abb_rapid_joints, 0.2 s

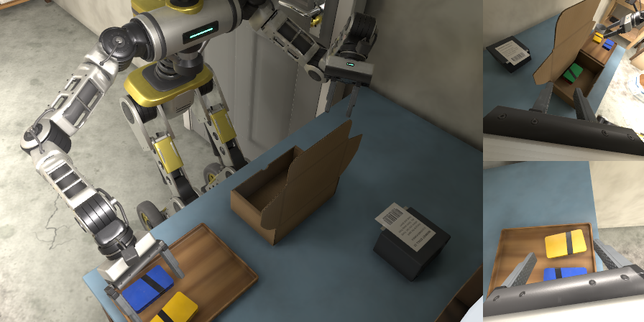R joints 52 63 -39 74 -102 62 -13, 589 -458 76, 62 15 -77, 24 -97 0, 110. L joints 54 22 -14 102 66 -99 -14, 523 110 217, 40 -65 -65, -85 -53 0, 40. Torso joints 296. Base. Camera 979 -585 889, -51 44 -74, 63 77 2
T_ROB_R: MoveAbsJ [52.2,62.6,-38.9,74.2,-102.3,62.3,-13.0], vmax, fine, tool0;
T_ROB_R: g_MoveTo 109.7;
T_ROB_L: MoveAbsJ [54.0,21.6,-14.5,102.3,66.5,-98.5,-13.8], vmax, fine, tool0;
T_ROB_L: g_MoveTo 40.0;
Set_torso [295.6];
Set_base [0.0,0.0,0.0];

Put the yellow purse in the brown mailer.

T_ROB_R: MoveAbsJ [52.6,59.0,-40.0,69.7,-103.8,60.4,-14.8], vmax, fine, tool0;
T_ROB_L: MoveAbsJ [54.0,21.6,-14.5,102.1,66.5,-98.5,-13.9], vmax, fine, tool0;
Set_base [-0.2,0.0,0.0];
